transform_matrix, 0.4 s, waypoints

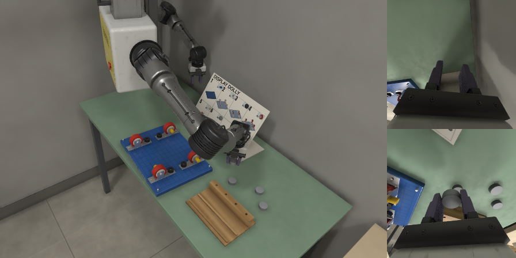R 355 -419 103, 0 0 -100, 82 -58 0, 37. L 420 210 149, 0 0 -100, 98 -17 0, 36. Base. Camera -208 -1216 1052, 31 71 -63, 93 -36 6
right matrix: 0.578 0.816 0.002 0.355 0.816 -0.578 -0.004 -0.419 -0.002 0.004 -1.000 0.103; gripper: 0.037
left matrix: 0.174 0.985 -0.001 0.420 0.985 -0.174 -0.001 0.210 -0.001 -0.001 -1.000 0.149; gripper: 0.036
base: 0.000 0.000 0.000

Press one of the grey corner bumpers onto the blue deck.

right matrix: 0.330 0.944 -0.003 0.274 0.944 -0.330 -0.005 -0.364 -0.006 -0.001 -1.000 0.094; gripper: 0.000
left matrix: 0.174 0.985 -0.001 0.420 0.985 -0.174 0.000 0.210 0.000 0.000 -1.000 0.149
